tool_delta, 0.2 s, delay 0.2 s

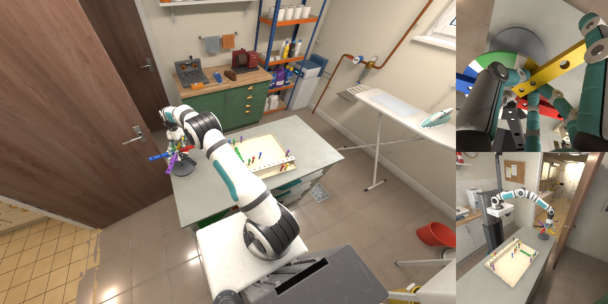R -316 745 662, -1 100 3, 99 2 -12, 18, tips 0 -18 145, 89 -29 145, 8 15 145, -8 15 145, -89 -29 145. Base. Camera 932, 0 78 63, 100 0 0

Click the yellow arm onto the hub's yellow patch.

R500500501500500500513t500492500i510497495m506507501r494507501l490497495 B500500500
